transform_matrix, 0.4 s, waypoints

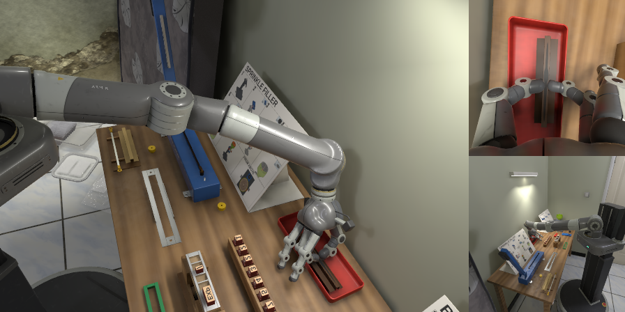R 388 -678 24, -35 -25 -90, -80 59 15, 4, tips 0 -16 158, 30 101 174, 0 11 160, -30 95 176. Base. Camera -217 -700 868, 67 32 -67, 48 -88 6
matrix: -0.492 -0.796 -0.354 0.388 -0.770 0.587 -0.251 -0.678 0.407 0.149 -0.901 0.024; gripper: 0.004; thumb: 0.000 -0.016 0.158; index: 0.030 0.101 0.174; middle: 0.000 0.011 0.160; ring: -0.030 0.095 0.176
base: 0.000 0.000 0.000

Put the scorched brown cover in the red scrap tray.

matrix: -0.491 -0.796 -0.353 0.388 -0.770 0.587 -0.251 -0.678 0.407 0.149 -0.901 0.025; gripper: 0.010; thumb: 0.000 -0.020 0.158; middle: 0.000 0.015 0.160; ring: -0.030 0.096 0.176
